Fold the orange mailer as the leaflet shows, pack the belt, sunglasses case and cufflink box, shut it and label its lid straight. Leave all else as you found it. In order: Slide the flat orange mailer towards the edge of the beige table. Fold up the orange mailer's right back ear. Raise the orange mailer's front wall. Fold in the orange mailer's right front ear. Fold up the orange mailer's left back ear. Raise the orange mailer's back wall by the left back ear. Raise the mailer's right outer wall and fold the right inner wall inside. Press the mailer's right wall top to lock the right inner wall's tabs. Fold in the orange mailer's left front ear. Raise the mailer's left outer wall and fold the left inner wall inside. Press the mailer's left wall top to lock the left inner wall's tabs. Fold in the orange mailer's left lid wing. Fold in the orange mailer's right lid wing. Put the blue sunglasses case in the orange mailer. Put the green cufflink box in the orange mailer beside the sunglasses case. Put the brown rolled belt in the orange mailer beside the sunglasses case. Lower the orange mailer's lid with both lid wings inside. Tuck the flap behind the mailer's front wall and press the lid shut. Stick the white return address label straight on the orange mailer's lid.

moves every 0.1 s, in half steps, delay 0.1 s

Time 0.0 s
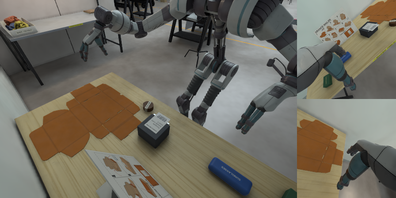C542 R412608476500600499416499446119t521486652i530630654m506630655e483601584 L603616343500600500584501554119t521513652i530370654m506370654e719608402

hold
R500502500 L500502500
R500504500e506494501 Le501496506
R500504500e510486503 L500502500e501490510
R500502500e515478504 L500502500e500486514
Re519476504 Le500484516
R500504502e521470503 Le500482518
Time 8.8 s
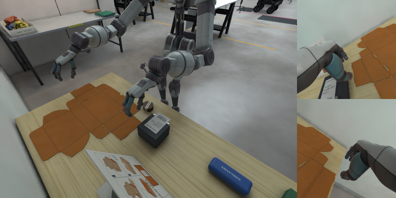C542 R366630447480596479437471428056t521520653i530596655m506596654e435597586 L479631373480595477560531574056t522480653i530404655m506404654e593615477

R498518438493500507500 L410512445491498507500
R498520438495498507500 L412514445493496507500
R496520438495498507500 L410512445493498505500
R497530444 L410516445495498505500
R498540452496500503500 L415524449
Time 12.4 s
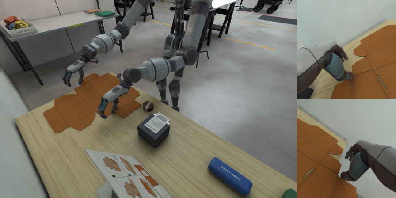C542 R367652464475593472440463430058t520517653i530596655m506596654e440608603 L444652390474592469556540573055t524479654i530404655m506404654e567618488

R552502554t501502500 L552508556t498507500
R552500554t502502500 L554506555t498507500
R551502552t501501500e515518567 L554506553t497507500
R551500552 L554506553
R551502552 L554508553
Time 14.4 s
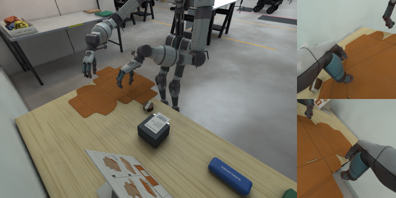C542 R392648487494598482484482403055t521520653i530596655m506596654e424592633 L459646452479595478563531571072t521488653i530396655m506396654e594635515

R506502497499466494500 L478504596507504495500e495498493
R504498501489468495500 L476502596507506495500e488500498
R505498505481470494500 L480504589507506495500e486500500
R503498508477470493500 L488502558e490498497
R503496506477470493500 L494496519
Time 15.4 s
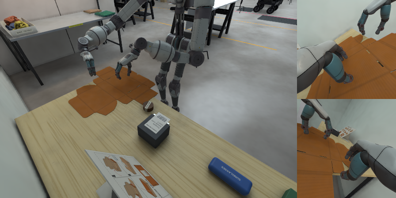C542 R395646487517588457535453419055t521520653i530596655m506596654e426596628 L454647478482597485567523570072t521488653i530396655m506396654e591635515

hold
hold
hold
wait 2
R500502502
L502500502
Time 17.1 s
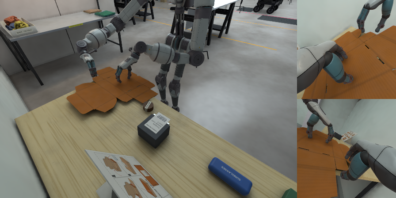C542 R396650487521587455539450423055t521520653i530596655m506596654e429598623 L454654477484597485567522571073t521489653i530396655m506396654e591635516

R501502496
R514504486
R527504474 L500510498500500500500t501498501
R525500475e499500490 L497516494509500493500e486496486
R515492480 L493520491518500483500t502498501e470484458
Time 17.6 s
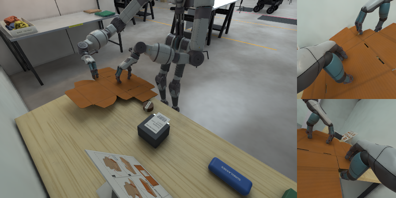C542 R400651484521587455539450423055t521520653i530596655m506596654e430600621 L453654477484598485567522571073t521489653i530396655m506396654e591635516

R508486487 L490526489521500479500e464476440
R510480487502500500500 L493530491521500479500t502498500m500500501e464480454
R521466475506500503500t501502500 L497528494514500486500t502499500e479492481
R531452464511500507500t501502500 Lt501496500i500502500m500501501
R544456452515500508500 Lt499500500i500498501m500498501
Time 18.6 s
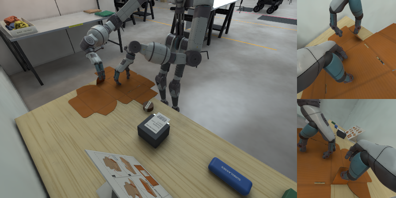C542 R418642466514595471543468416056t521519653i530596655m506596654e425592610 L452656475498600501568500573070t522488653i530397654m506397654e582631505

R526546470500500500500 L502524500
R515544480 Lt499502500i500497501m500497502
R507528489
R498506498 Lm500496502
R485472510 L502524500504500497500t498502499
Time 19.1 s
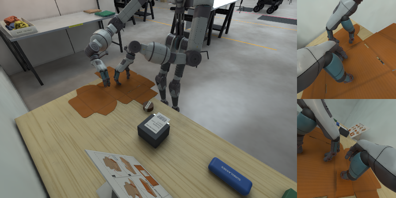C542 R425650459513595472543470415055t522520653i530596655m506596654e428595603 L452656476498600501568501573070t522487653i530397655m506397654e582630505

R469432522 L502522498t498504500i500496500m501495502
R454408534498500500500t501499500 L502506500t498505500i500495500m501494502
R455418544500502500500t500501500i500498500m500499500e462458547 L500488500503502496500i500494500m501493502
R469450559506512501500t500504500i500495500m500496500 L491486495504516497500t500501500i500499500m500493501
R486482575512524502500i500495500 L483488490502530500500t501499500i500502500m500498500
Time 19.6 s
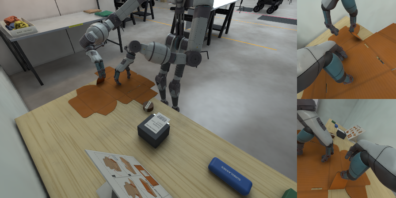C542 R418635466512595472543470415054t522521653i530595655m506596654e421588612 L453655476499600501569500573079t520491653i530392655m506393656e582631505

R497502585514532502500t499504500i500495500m500496500 L483496492502538500500m499502499
R499504587514532502500t499503500m500496500 L483498492502538500500m499504499
R497502585513532504500t500506499i500496499m500499500 L481500492502538500500
R501504583513532504500t500499500i500499500 L481500492500538502500
R523508570506532501500t500501500i500499500m500500501 L481502492500538502500
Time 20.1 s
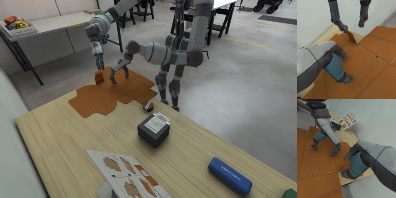C542 R415632489502598482518481403042t521527653i530589654m506590654e417581636 L447653474500600502588499547077t521491653i530394655m506393655e581625494

R548510554498532500500t501508499i500494500m500497500 L483500492502538502500
R564510544492532501500t500500501i500501500m500499500 L483500492502538502500
R570508539490534503500t500499500m500499500 L481500492502538502500
R573510537490534503500 L481500492500538500500
R573510537490534501500t500498500 L481500492500538500500
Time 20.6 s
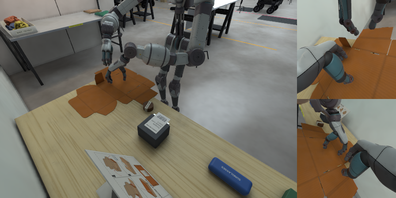C542 R427633503495598480489479403038t522529653i530587654m506589654e423585654 L442652472500600502599500514077t521491653i530394655m505394655e579618483

R571510537490532501500 L481500492502538502500
R573510537488532504500 L481500492502538502500
R576518524487532506500 L481500492500538500500
R580524512485532510500 L481500494500538500500
R583530499485530512500 L483504494502530500500
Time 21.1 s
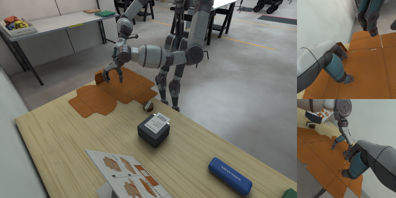C542 R446635512486595472461468414041t521527653i530589654m506589655e443603664 L437652470500600501597500478076t521491653i530394655m505394655e572610475

R582532493485526512500e626588489 L487506492502522500500
R554522495491516507500 L493506495500512500500
R520510497497506504500
hold
hold
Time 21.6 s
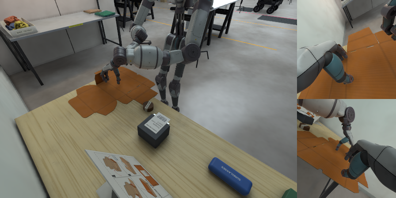C542 R461640511473590465449456426041t521527653i530589654m506589655e467621663 L434652468500600501592500461076t521491653i530394655m505394655e566606473

hold
hold
hold
R502502500 L502502502
hold
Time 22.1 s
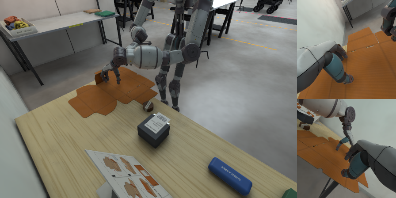C542 R461640511473590466449456426041t521527653i530589654m506589655e467621663 L434652468500600501592500461076t521491653i530394655m505394655e566607473

L500502500
hold
hold
R536514495493512505500 L500512500
R568530493487522510500 L500524500
R568554495487520510500e614548495 L504530501
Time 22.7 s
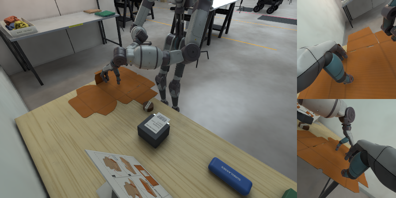C542 R463641511471589465447454429041t521527653i530589654m506589655e472623662 L434653468500600501592500461076t521491653i530394655m505394655e566607473

R542562494491512507500e573524500 L504522499
R518548496496506503500 L500522500
L500522500t501498500
Lt501493500i500502500m500502500
Lt501490500i500503500m500502500
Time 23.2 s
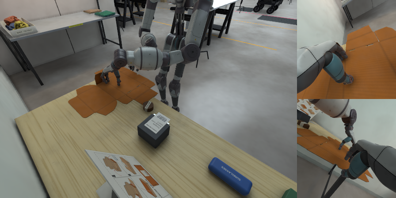C542 R473652510463585462442447438041t521527653i530589654m506589655e490630661 L434656469500600501592501461077t521492653i530395655m505394654e566607474

Lt501491500
Lt501492500i500503500
R494498497 Lt501494500
R492496497 Lt501495500i500501499
Li500501500m500502501
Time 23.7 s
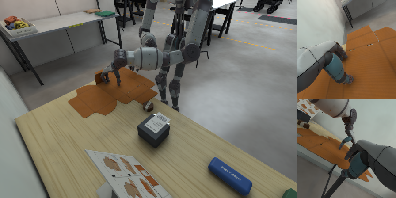C542 R473652510463585463442447438041t521527653i530589654m506589655e490630662 L434656468500600501592501461077t521491653i530394655m505393654e566608474

R496498497 Lt501496501
Lt501497500
Lm500501500
R497502496
R495520493 L502526498i500499500
R490540487 L502530498t501498501
R481534478
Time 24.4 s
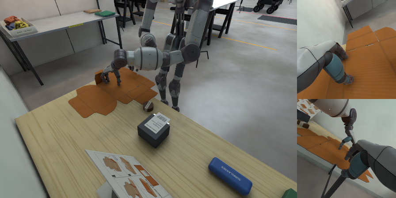C542 R472653509463585462442447438041t521527653i530589654m506589655e490630661 L434656468500600501592501461077t521492653i530395655m505394654e566608474

R469510468e482504474
R470474470e474502471
R477446477e475500475
R476432475e474500469 Lt500496500i500499500
R469432468t500508499e469500462 Li499500500
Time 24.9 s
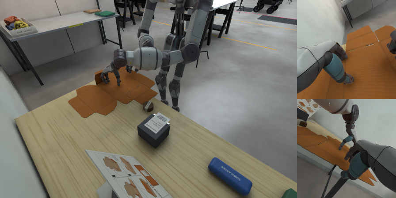C542 R467652504463585463442448438048t521521654i530589654m506589655e486631656 L433656469500600501592500461076t521492653i530395655m505394654e565607474

R460442459t500511499e468500454
R453456450t500512499e467500448
R448474444t500513499e466500444
R444490443t501512499e469498446 Lt501497500
R444508443t501511498e476498453 L504530497i500499500
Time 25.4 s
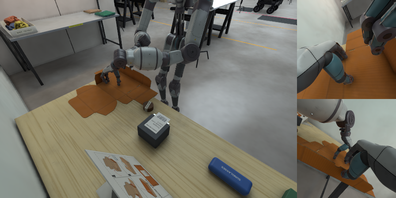C542 R458639494463585463442448438045t521524654i530589654m506589655e478631643 L434656469500600501592500461077t521492653i530395654m505394654e565607474

R448520446t501510498e482498458
R467520464t501510498e490498473
R488510487t501506499i500501500m500501500e497500494
R511488521t501503499i500503500m500503500e503500522
R529474549t501501500e510498547 Lt500498501
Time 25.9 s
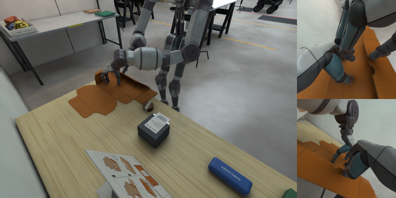C542 R449641484463585463442448437039t521530653i530589654m506589655e474631635 L434656468500600501592501461077t521492653i530395654m505394654e565607474

R530478573496500503500t500498500e514494573
R522492588497500504500t499496501e515488595
R512504593495500505500t499496500e512480605 Lt500498500
R502506593495500505500t499495501e506470608 Lt500497500
R494510592495500507500e504462608 Lt500496500i500500501
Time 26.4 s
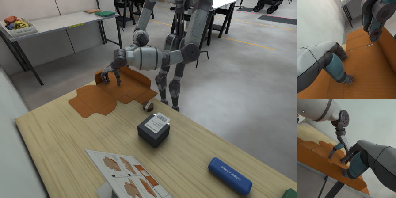C542 R455637504461583460443444439043t522529653i530592654m506592655e477628655 L434656469500600501592500461077t521492653i530395654m505394654e565607474

R486512591495500507500t500497500e504456608
R481524585493500507500e507454600 Lt500497500
R476538576493500507500t500499500e512456589
R470554566493502507500e518462574
R469562557493502507500e524470559
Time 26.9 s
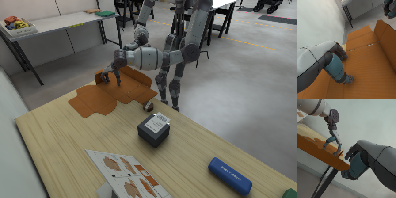C542 R452642527457578455447437443047t522525653i530592654m506592655e478616683 L434656468500600502592501461076t521491653i530395655m505394654e566608474

R480548535495500505500 Li500499500
hold
R496506499
hold
R496504497 Lt500498501
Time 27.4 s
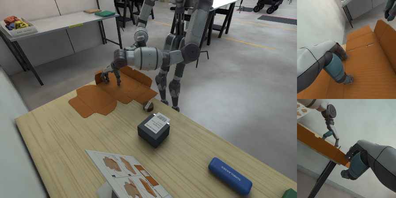C542 R448650535454574452449433446048t521524653i530592654m506592655e482612691 L434656468500600502592501461076t521491653i530395655m505394654e566607474

R490522489498500502500
R481544480497500504500
R477558477497500504500e515526474 Lt500497500
R476554473497500504500e510524470 Lt501494500i500501500m500501501
R464526460e495522460 Lt501493500i500502500m500502501
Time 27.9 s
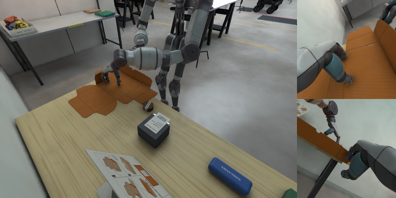C542 R445658532451572450451431447047t521524653i530592654m506592655e484616687 L434656468500600501592500461076t521491653i530395655m505394654e565607474

R448488442e471518451
R456474439507500491500e453512448 Lt500495500m500501500
R474470443514500484500e443504447 Li500501500
R495468448522500481500e436498446 Lt500496500
R508468453525500478500e436496442 Li499500500
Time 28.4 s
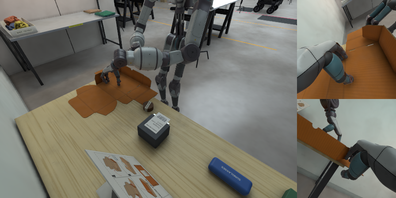C542 R436657520454576453448434445047t521524653i530591654m506592654e477620675 L433656468500600501592500461076t521492653i530395655m505394654e565608474

R519470457525500476500e441498439 Lt500497500
R525472462525500475500e449500436 Li500499500m500500501
R532476468525500475500e461504435
R535478473525500476500t500501500i501500500m500499500e473506435
R528488480516500486500t500505500i500496500m500495500e486506453
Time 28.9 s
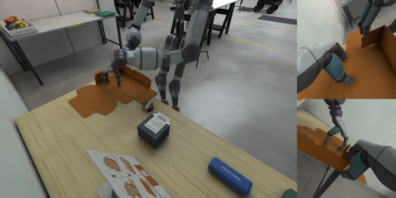C542 R442649510472592472437460433047t521524653i529591654m506592655e463620659 L433656468500600501592501461077t521492653i530395654m506394654e565608474

R517494488t500508500m500492500e497506476
R511502492502500498500t500511500i500501500m500489500e505508489
R509500491t500511500m500489500 Lt500498500
R509500489t500500499i500499500m500499500
R509500489t502505498i500490499m500501499
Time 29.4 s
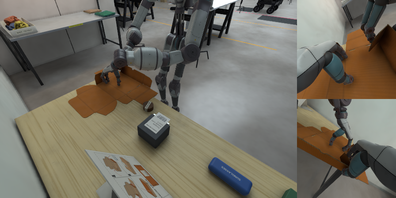C542 R448647507478595478435469431032t521533654i530591654m506581655e462622651 L434656468500600501592501461077t521492653i530395654m506394654e566608474

R509500491t503512496i500484497m500500498
R509500491t503520494i500485496m500496497 L504530499
R509500491i500490497m500496498
R509498491t502515496i500493499m500495499
R505500491t501509498i500495500m500496500
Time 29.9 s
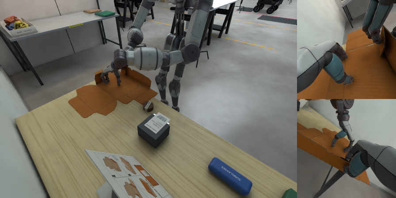C542 R451646506478595478435469431011t522546649i530576651m506578652e464624649 L433656468500600501592501461077t521492653i530395654m506394654e566608474

R501500494i500494499m500496500
Rt502508498i500492498m500496500
Rt502509498i500491498m500496500
Rt502510498m500496500
Rt502509498i500493498
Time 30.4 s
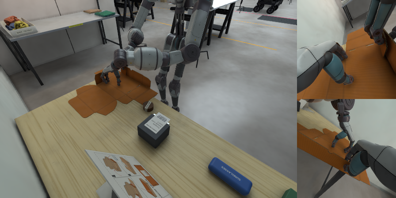C542 R452646505478595478435469431004t521548650i529574653m506572652e464624648 L433656468500600501592501461077t521492653i530395654m506394654e566608474

Rt501503499i500497499m500500499
R497504494t500500499i500500499m500501499
R497504492t500499499i500501499m500502499
R495502491t500499499i500501500m500502500
Ri500502500m500502500
R493498493
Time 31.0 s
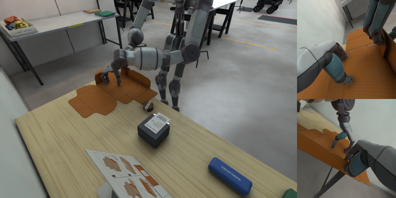C542 R452645504478595478435469431009t520545650i529576653m506574652e464624648 L434656468500600501592501461077t521492653i530395654m506394654e566608474

R493468493t502498500i500504500m500504500
R493432493502500498500t502496501i500504501m500504501e475490475
R487418490511500490500t502492501i500508501m500507501e459484451
R480430487520500481500t501493502i500505501m500504502e454482429 L504528499
R483460480518500483500t500490502i500507501m500507502 L504512499502500498500t500498501m500499501
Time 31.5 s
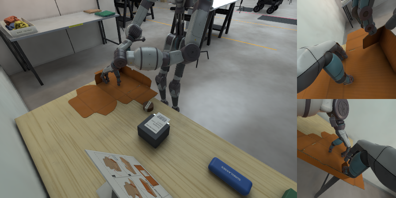C542 R450632503482597483434475429022t522539651i529583654m506580653e459622642 L434656468500600501592501461077t521492653i530395654m506394654e566608474

R487486476511500490500t499490502i500508501m500509502 L504494497t500499501i500497500m500498501
R491498475t499488501i500511501m500512501 L507482495t500501500i500497500
R493496475502500498500t500488500i500512500m500512500 L514472486500500502500t500498500i500502500m500502500
R495500476502500498500t500487500i500512500m500512500 L535476457505500509500t500494500i500507500m500506500
R495504474504500497500t500488500i500511500m500511500 L555486426511500519500t500491500i500510500m500509500
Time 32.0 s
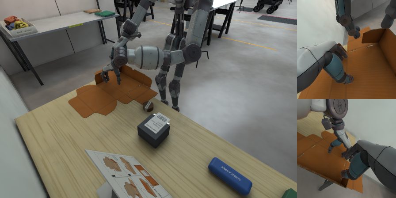C542 R447628497489599490432485428053t521523653i529597655m506595655e454621629 L436651466499600502592502461076t521490653i530394654m505393655e567607472

R496506458506500497500t500491500m500508500 L566492406514500526500t500495500i500505500m500505500
R498508440506500497500i500502500 L568492402512500527500t500496500i500505500m500505500
R499514434505500495500 L568496402512500527500t500497500m500504500
R504516439503500496500 L566494404514500526500t500497500
R520528455502500498500e513504458 L566494406514500526500t500496500i500503500
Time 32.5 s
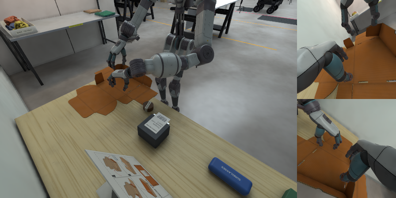C542 R446629483493600494432491427072t521512653i530605655m506604655e455621615 L452647442475596512588527462059t521482653i530403655m506403655e586608469

R537538473 L561494411511500525500t501500500i500501500
R531530488 L541498442506498517500t500499500
R514512496 L515500480i500499500
L500504500
hold
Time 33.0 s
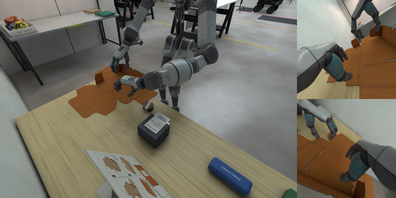C542 R452634478493600495432491427072t521512653i530604655m506604655e458622608 L462645427460590518583544465056t521480653i530404655m506404655e593609469

hold
hold
hold
R504506501 L502504500
R504506503
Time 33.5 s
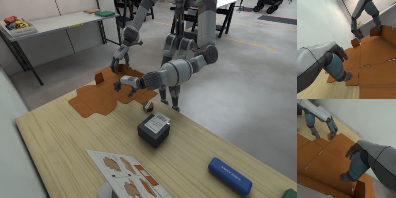C542 R452635478493600494432491427072t521512653i530604655m506604655e458623609 L461645427461590518583543465056t521480653i530404655m506404655e593608469

hold
hold
hold
R510524499496500503500 L522510471505500507500
R520544495493500507500 L539514444508500515500
R520558499487500512500 L532512455506500513500
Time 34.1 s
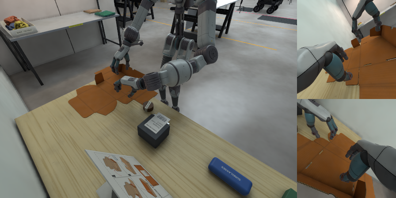C542 R453637478492599493432490427072t521512653i530604655m506604655e460623610 L463646425459589519582545465056t521480653i530404655m506404655e593608469

R510552503484500514500
R505536507489500510500 L500500500
hold
hold
hold
